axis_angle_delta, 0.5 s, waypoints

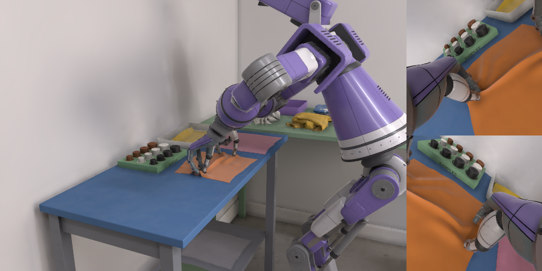R 385 134 21, 0 0 -100, 100 8 0, 26, tips 15 18 125, 15 75 125, 6 43 74, -10 41 66. L 377 325 17, 0 0 -100, -100 0 0, 2, tips 15 -43 125, 22 -56 127, 4 -64 124, -13 -54 122. Base. Camera -249 1374 484, 49 -83 -27, -86 -50 -2

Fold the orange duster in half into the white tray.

right position: 0.1 0.8 0.6; rotation: -0.20 0.97 -0.16 0.4; gripper: 2.6; thumb: 0.0 -0.1 -0.1; index: 0.0 0.0 0.0; middle: 0.0 0.0 -0.1; ring: 0.0 0.0 0.1
left position: 0.0 0.0 -0.2; rotation: -0.06 1.00 0.04 0.4; gripper: 0.0; thumb: 0.1 -1.3 -0.5; index: -0.1 1.1 -0.4; middle: 0.0 -0.1 0.0; ring: 0.0 0.0 0.0
